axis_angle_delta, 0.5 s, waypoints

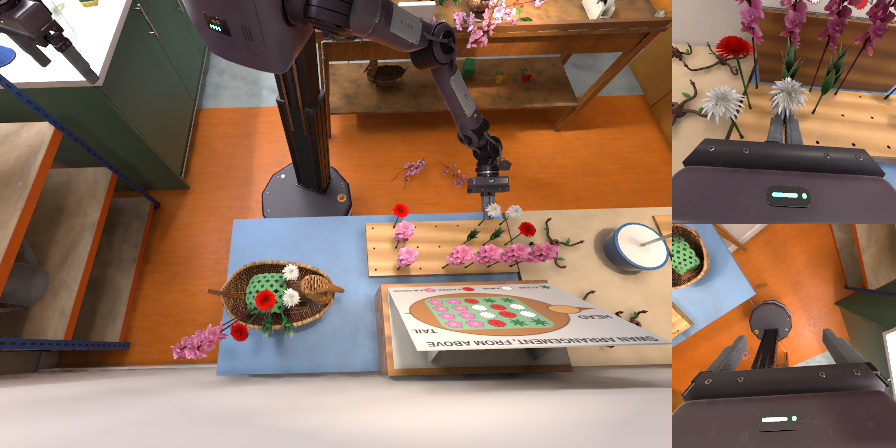R 401 -190 537, 0 -1 -100, 0 -100 1, 110. L 123 766 73, 83 37 -41, 41 -91 0, 2. Base. Camera 659 493 960, -34 -16 -92, -39 92 -2

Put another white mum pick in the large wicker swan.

right position: 0.0 -0.1 0.0; rotation: 0.92 -0.37 -0.10 0.1
left position: 0.0 -0.1 2.3; rotation: 0.37 -0.93 -0.04 0.2; gripper: 0.0
base: 0.0 0.0 0.0
